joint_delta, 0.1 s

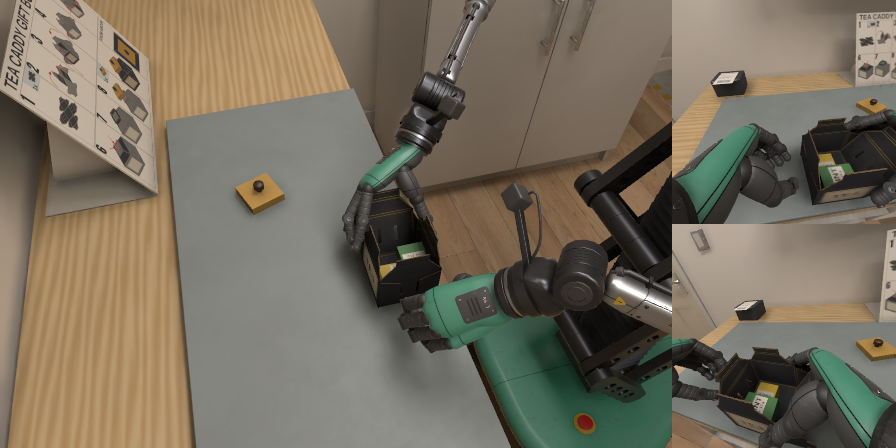R joints 46 46 -70 100 36 -25 83, 513 -32 76, 3 71 -71, 100 -3 1, 96, tips 15 -10 124, 22 106 124, 4 99 126, -12 99 122, -28 106 101. L joints 24 40 -40 109 28 -51 70, 507 87 80, 9 -54 -84, -98 -18 1, 24, tips 16 -26 124, 21 -65 125, 4 -66 125, -12 -66 121, -28 -68 110. Torso joints 313. Base. Camera 712 455 742, -14 -62 -77, -97 25 -2

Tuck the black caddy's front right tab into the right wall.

R502501496498507501497500t500498499i499504498m500506499r500506499l500504497 L508542503462695633392526t499515500i500484500m500485500r500486500l500485500 B500500500
